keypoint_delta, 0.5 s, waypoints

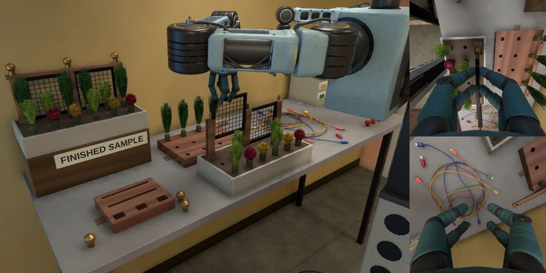R 308 298 1305, 0 100 0, -99 0 -12, 32, tips 19 -24 131, 19 24 131, -19 24 131, -19 -24 131. L 56 299 945, 1 100 0, -57 1 82, 1, tips 19 8 132, 19 -9 132, -19 -9 131, -19 9 131. Base. Camera 552, 0 41 91, 100 0 0

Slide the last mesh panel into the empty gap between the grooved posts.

R500500500495500500504500499t500500500i500499500m500500500r500501500 L500559499502500497498500505t500493497i500513494m500510495r500492497 B500500500
